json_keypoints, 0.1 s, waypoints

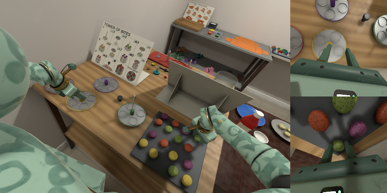R 532 -417 31, 18 -18 -97, 72 70 0, 38. L 469 208 84, 48 -17 -86, -35 -94 -1, 46. Base. Camera 98 -188 605, 70 13 -70, 34 -93 16
{"right": {"points": [511.0, -394.9, 146.6, 511.7, -436.6, 30.5, 552.9, -396.4, 30.6]}, "left": {"points": [412.2, 228.5, 187.7, 457.7, 176.8, 84.0, 481.0, 238.5, 84.5]}, "base": [0.0, 0.0, 0.000]}

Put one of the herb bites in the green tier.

{"right": {"points": [510.9, -394.4, 147.1, 512.0, -436.5, 31.0, 553.4, -396.0, 31.2]}, "left": {"points": [411.4, 246.6, 181.4, 458.9, 198.2, 77.1, 478.9, 261.0, 77.8]}, "base": [-0.1, -0.1, 0.000]}
